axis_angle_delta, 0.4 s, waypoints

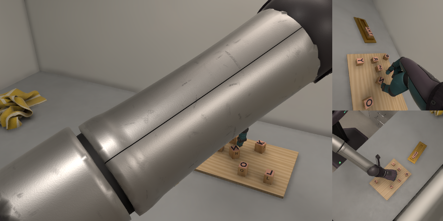R 706 -39 73, 0 0 -100, 75 66 0, 17, tips 15 24 124, 15 70 126, 6 43 74, -10 40 66, -22 39 59. Base. Camera -42 -206 589, 78 38 -50, 43 -90 -2

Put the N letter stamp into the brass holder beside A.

position: 0.2 0.1 -3.4; rotation: 0.17 0.59 -0.79 0.5; gripper: 1.0; thumb: 0.0 0.4 0.0; index: 0.0 -0.7 -0.1; middle: 0.0 0.0 0.0; ring: 0.0 0.0 0.0; little: 0.0 0.0 0.0
